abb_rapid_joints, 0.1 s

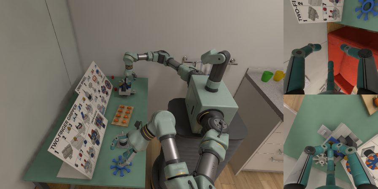R joints 88 61 -84 85 -130 117 155, 513 -432 919, 0 0 -100, 98 18 0, 4, tips 0 -10 146, 8 7 146, -9 5 146. L joints 99 67 -68 138 -157 129 -128, 458 343 1100, 68 19 -70, -55 -50 -67, 59, tips 0 38 146, 32 -19 147, -32 -19 147. Torso joints 311. Base. Camera 360 703 1711, 3 -78 -62, -100 -6 3
T_ROB_R: MoveAbsJ [88.5,60.5,-83.6,85.4,-130.4,116.6,155.1], vmax, fine, tool0;
T_ROB_R: g_MoveTo 4.1;
T_ROB_R: Set_thumb [0.0,-9.8,146.2];
T_ROB_R: Set_index [7.6,6.8,146.1];
T_ROB_R: Set_middle [-9.1,4.5,146.1];
T_ROB_L: MoveAbsJ [99.1,67.4,-67.7,138.3,-157.2,129.3,-128.4], vmax, fine, tool0;
T_ROB_L: g_MoveTo 59.0;
T_ROB_L: Set_thumb [0.0,37.7,146.4];
T_ROB_L: Set_index [32.4,-18.6,146.6];
T_ROB_L: Set_middle [-32.5,-18.7,146.6];
Set_torso [311.2];
Set_base [0.0,0.0,0.0];

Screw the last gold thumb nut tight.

T_ROB_R: MoveAbsJ [89.0,60.7,-84.5,85.7,-129.7,116.0,149.1], vmax, fine, tool0;
T_ROB_R: g_MoveTo 7.9;
T_ROB_R: Set_thumb [0.0,-11.8,148.2];
T_ROB_R: Set_index [10.6,4.8,148.1];
T_ROB_R: Set_middle [-11.1,6.5,148.1];
T_ROB_L: MoveAbsJ [99.2,67.3,-67.7,138.2,-157.3,129.3,-128.4], vmax, fine, tool0;
T_ROB_L: g_MoveTo 59.5;
T_ROB_L: Set_thumb [0.0,37.4,146.4];
T_ROB_L: Set_index [32.8,-18.7,146.7];
T_ROB_L: Set_middle [-32.8,-18.8,146.7];
Set_base [0.0,0.1,0.0];
